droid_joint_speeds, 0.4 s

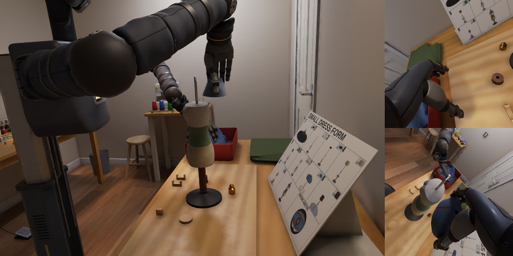R joints 92 53 -70 100 117 -80 -36, 485 -167 1191, 0 1 -100, 7 100 1, 96, tips 15 -15 121, 21 111 120, 4 114 121, -12 109 121, -29 106 101. L joints 96 54 -125 128 32 -54 95, 463 174 942, -1 -11 -99, -100 9 0, 96, tips 15 10 123, 21 -104 125, 4 -104 125, -13 -105 122, -28 -103 103. Torso joints 760. Base. Camera 394 -878 1270, 3 97 -25, 100 -5 -8

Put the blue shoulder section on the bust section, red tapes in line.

[0.26, -0.31, 0.15, 0.05, 0.10, -0.15, 0.40, 0.00, 0.000, 0.000, 0.000, 0.000, 0.000, 0.000, 0.000, 0.000, 0.000, 0.000, 0.000, 0.000, 0.000, 0.000, 0.000, 0.00, 0.00, 0.00, 0.00, 0.00, 0.00, 0.00, 0.00, 0.000, 0.000, 0.000, 0.000, 0.000, 0.000, 0.000, 0.000, 0.000, 0.000, 0.000, 0.000, 0.000, 0.000, 0.000, -0.001, 0.000, 0.000, 0.000]
